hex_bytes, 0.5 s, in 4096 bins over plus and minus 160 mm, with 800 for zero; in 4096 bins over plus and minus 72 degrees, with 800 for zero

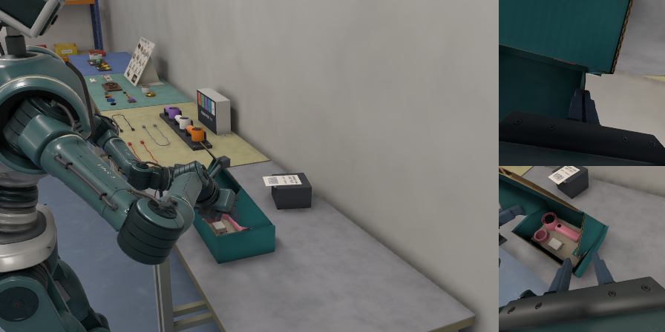R -59 567 1114, 33 73 60, 90 -5 -43, 38. L -120 582 1347, 88 27 39, -41 1 91, 3. Base. Camera 706, 0 36 93, 100 1 0

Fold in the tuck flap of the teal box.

8DA9425F18887037289C5800800800800800800F66800800800
